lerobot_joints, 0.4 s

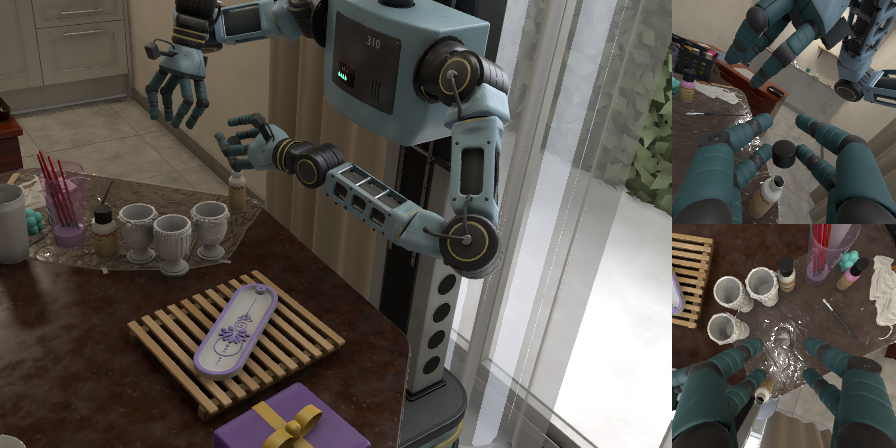R joints 56 51 -42 130 -108 102 -44, 432 -161 222, 33 17 -93, 31 -95 -6, 40, tips 19 -28 131, 19 28 131, -19 28 131, -19 -28 131. L joints 26 41 -65 131 -138 16 -62, 341 -101 189, 27 -96 -10, -84 -28 46, 21, tips 19 19 131, 19 -19 131, -19 -19 131, -19 19 131. Torso joints 662. Camera 942 1022 786, -52 -67 -52, -82 57 8
{"right_j1.pos": 56.3, "right_j2.pos": 51.0, "right_j3.pos": -41.7, "right_j4.pos": 130.1, "right_j5.pos": -108.1, "right_j6.pos": 102.2, "right_j7.pos": -43.5, "right_grip.pos": 36, "right_thumb_x.pos": 18.6, "right_thumb_y.pos": -28.0, "right_thumb_z.pos": 131.1, "right_index_x.pos": 18.6, "right_index_y.pos": 28.0, "right_index_z.pos": 131.2, "right_middle_x.pos": -18.6, "right_middle_y.pos": 28.4, "right_middle_z.pos": 131.1, "right_ring_x.pos": -18.6, "right_ring_y.pos": -27.7, "right_ring_z.pos": 130.7, "left_j1.pos": 26.4, "left_j2.pos": 41.2, "left_j3.pos": -64.7, "left_j4.pos": 131.3, "left_j5.pos": -138.4, "left_j6.pos": 16.5, "left_j7.pos": -62.2, "left_grip.pos": 19, "left_thumb_x.pos": 18.6, "left_thumb_y.pos": 18.8, "left_thumb_z.pos": 130.8, "left_index_x.pos": 18.6, "left_index_y.pos": -18.5, "left_index_z.pos": 131.2, "left_middle_x.pos": -18.6, "left_middle_y.pos": -18.6, "left_middle_z.pos": 131.1, "left_ring_x.pos": -18.6, "left_ring_y.pos": 19.4, "left_ring_z.pos": 130.8, "t1.pos": 661.6}

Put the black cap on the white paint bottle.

{"right_j1.pos": 67.3, "right_j2.pos": 42.6, "right_j3.pos": -56.2, "right_j4.pos": 121.6, "right_j5.pos": -99.8, "right_j6.pos": 110.3, "right_j7.pos": -33.8, "right_grip.pos": 35, "right_thumb_x.pos": 18.6, "right_thumb_y.pos": -28.0, "right_thumb_z.pos": 131.1, "right_index_x.pos": 18.6, "right_index_y.pos": 28.0, "right_index_z.pos": 131.2, "right_middle_x.pos": -18.6, "right_middle_y.pos": 28.3, "right_middle_z.pos": 131.2, "right_ring_x.pos": -18.6, "right_ring_y.pos": -27.9, "right_ring_z.pos": 130.7, "left_j1.pos": 22.2, "left_j2.pos": 38.2, "left_j3.pos": -69.0, "left_j4.pos": 130.1, "left_j5.pos": -149.5, "left_j6.pos": 15.4, "left_j7.pos": -79.5, "left_grip.pos": 19, "left_thumb_x.pos": 18.6, "left_thumb_y.pos": 18.9, "left_thumb_z.pos": 130.8, "left_index_x.pos": 18.6, "left_index_y.pos": -18.4, "left_index_z.pos": 131.2, "left_middle_x.pos": -18.6, "left_middle_y.pos": -11.0, "left_middle_z.pos": 128.4, "left_ring_x.pos": -18.6, "left_ring_y.pos": 12.1, "left_ring_z.pos": 128.3, "t1.pos": 661.1}
